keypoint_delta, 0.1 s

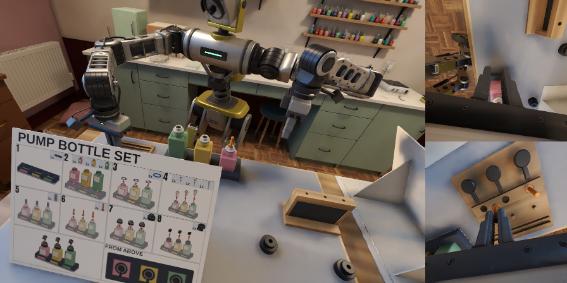R -261 425 464, 0 100 0, -93 0 36, 7. L 259 310 470, 0 100 0, -39 0 -92, 18. Base. Camera 533, 7 62 78, 99 -11 0

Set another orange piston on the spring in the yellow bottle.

R547475483496499503504499496 L500500500 B500500500
